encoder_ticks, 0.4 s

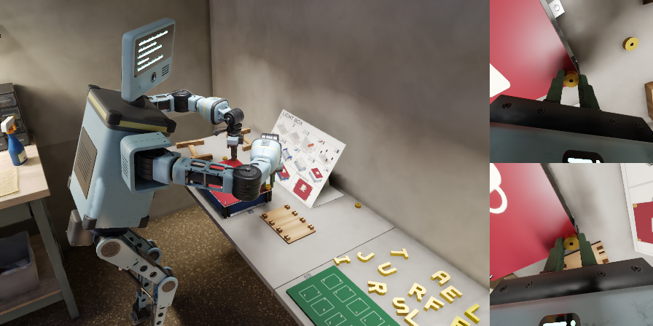R joints 105 51 -85 97 86 -90 151, 516 -293 945, 0 0 -100, 97 -25 0, 25. L joints 109 8 -91 78 -92 88 -151, 517 -9 946, 0 0 -100, 66 75 0, 25. Torso joints 445. Base. Camera -266 -1352 1842, 46 73 -51, 85 -53 1
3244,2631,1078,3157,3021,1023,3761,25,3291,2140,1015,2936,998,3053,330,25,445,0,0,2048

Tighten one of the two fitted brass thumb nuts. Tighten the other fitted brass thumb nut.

3243,2631,1080,3157,3021,1023,3882,16,3291,2138,1014,2932,999,3053,206,16,446,0,0,2048
